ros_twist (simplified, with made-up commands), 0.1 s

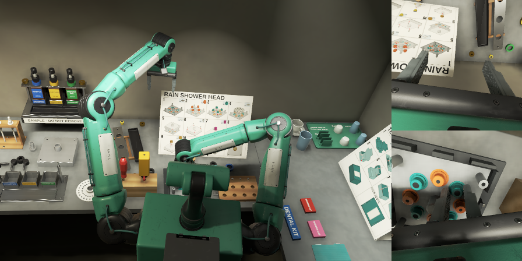R 386 46 40, 0 0 -100, -50 87 0, 22. L 640 167 348, 0 0 -100, 0 100 0, 89. Base. Camera -611 53 1306, 73 -3 -69, 5 -99 9

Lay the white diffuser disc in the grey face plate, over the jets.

right_twist: {linear: {x: 0.044, y: -0.089, z: 0.145}, angular: {x: -0.01, y: -0.04, z: -0.04}}
right_gripper: {position: 0.022}
left_twist: {linear: {x: -0.104, y: 0.164, z: -0.102}, angular: {x: 0.00, y: 0.00, z: 0.00}}
left_gripper: {position: 0.059}
cmd_vel: {linear: {x: 0.000, y: 0.000}, angular: {z: 0.00}}
